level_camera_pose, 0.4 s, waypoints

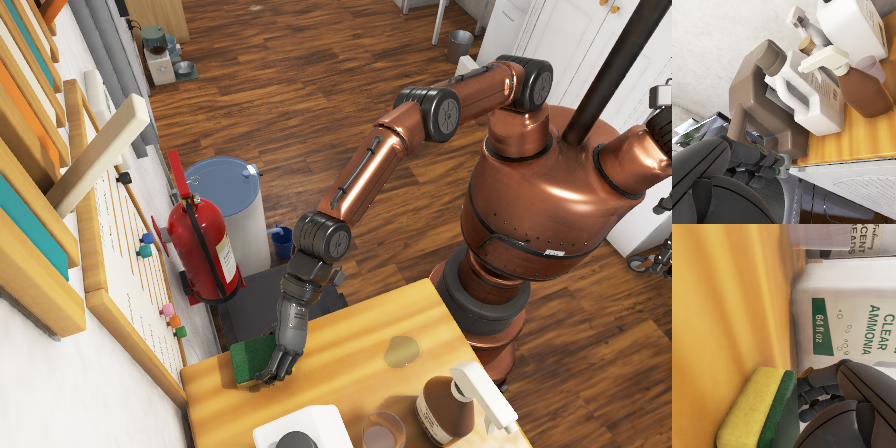R -81 718 263, -59 78 -19, 19 -9 -98, 63, tips 13 2 105, 18 77 106, 3 77 105, -10 76 102. L 420 439 317, 0 100 0, 38 0 93, 81, tips 13 10 103, 18 -89 104, 3 -89 105, -11 -90 102. Camera 739, 3 80 60, 100 -4 0
R480680316441578481519491402063t500500500i500500500m500500500r500500500 L605610329500600500538500593081t500500500i500500500m500500500r500500500

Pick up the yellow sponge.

R480680316441578481519491402040t500507500i500493500m500493500r500493500
